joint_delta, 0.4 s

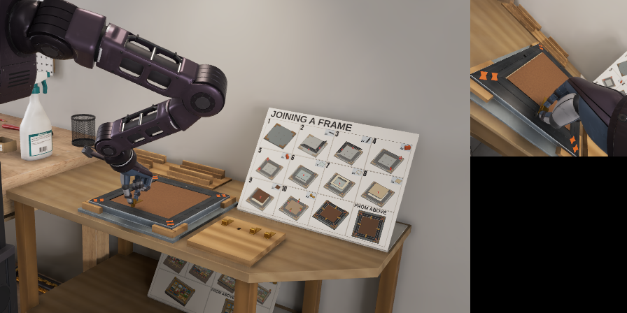R joints 51 64 -119 133 -9 -78 118, 292 -219 55, 0 0 -100, 97 -25 0, 2, tips 13 29 104, 14 49 105, 5 38 53, -8 36 47, -18 35 43. Torso joints 830. Base. Camera -907 -792 585, 92 24 -29, 27 -96 6

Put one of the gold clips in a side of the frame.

R496495500491497504503498t501510497i501490496m500499501r500500500l500500501 B500500500
